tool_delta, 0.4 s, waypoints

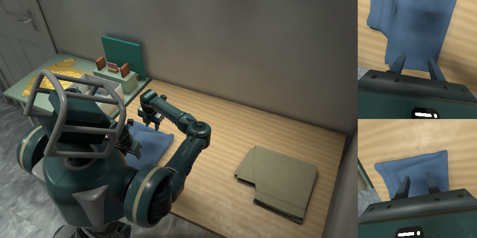R -192 1061 1065, -6 98 20, 88 15 -46, 40. L -269 1055 898, 5 95 30, 89 9 -45, 56. Base. Camera 1958, -4 69 72, 100 6 0

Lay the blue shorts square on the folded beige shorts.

R505537503500503499507 L503532511502506500500 B500500500
